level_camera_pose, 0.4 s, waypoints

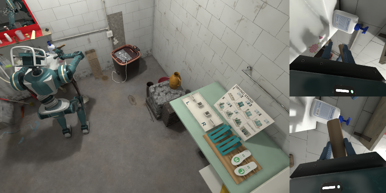R -1106 1433 1701, -56 9 83, -46 -86 -22, 39. L -1209 1450 1629, 16 52 84, 5 -85 52, 34. Base. Camera 2292, 0 83 56, 100 0 0
R223858675444509583454414478039 L198863657516552584505415552034 B500500500

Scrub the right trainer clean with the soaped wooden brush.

R236858675456542580473409532030 L203878643526570567512429569034
